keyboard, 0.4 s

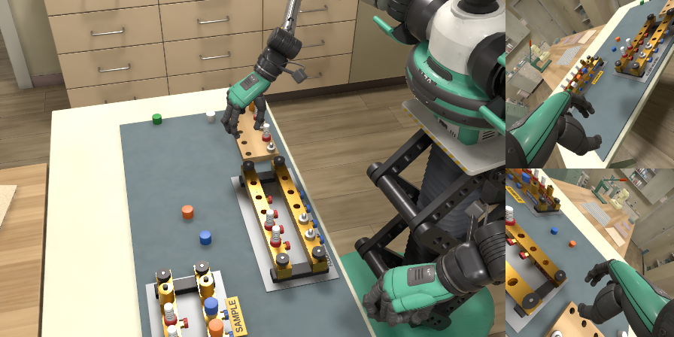R -20 817 1112, -2 100 0, -88 -2 -47, 42, tips 15 18 124, 24 75 126, 6 75 126, -10 40 66, -21 39 60. L 231 775 550, 0 100 1, 98 0 -20, 42, tips 15 -18 124, 24 -75 126, 6 -75 125, -9 -40 66, -21 -39 60. Base. Camera 945, 0 65 76, 100 0 0

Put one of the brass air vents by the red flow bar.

R> a18 f12 w92 x1 L> x1
